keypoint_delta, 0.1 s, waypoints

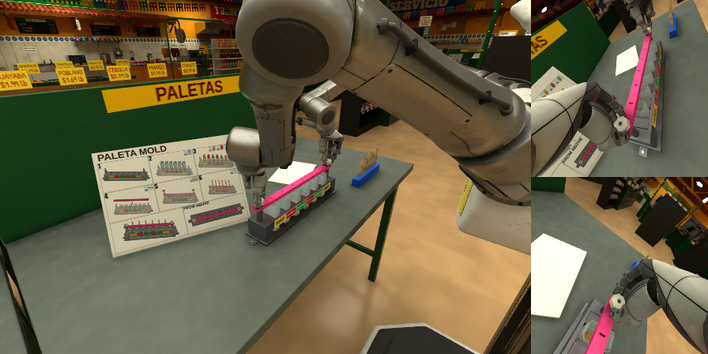R 235 393 939, -1 100 0, 66 0 75, 24, tips 15 30 134, 26 70 135, 6 71 135, -11 47 60. L -24 393 647, 0 100 1, -4 1 -100, 23, tips 15 -31 134, 26 -70 136, 6 -70 135, -11 -46 61. Base. Camera 1328, -1 44 90, 100 1 0

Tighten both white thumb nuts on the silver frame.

R499499500507500517496500482t499517495i499493498m500491496r500500500 L500501501492499512507500479t499491498i499506498m500504499r500500500 B499500500
